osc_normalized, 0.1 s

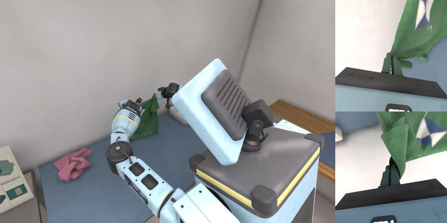R 799 -125 307, 81 7 -58, -5 100 6, 3. L 798 119 291, 82 -9 -57, -58 -10 -81, 4. Base. Camera -63 443 911, 64 -51 -57, -61 -80 2

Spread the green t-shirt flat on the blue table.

[-0.080, -0.001, -0.029, 0.000, 0.012, 0.007, 1.00, -0.081, 0.000, -0.031, -0.003, 0.018, -0.007, 0.89, 0.000, 0.000, 0.000]
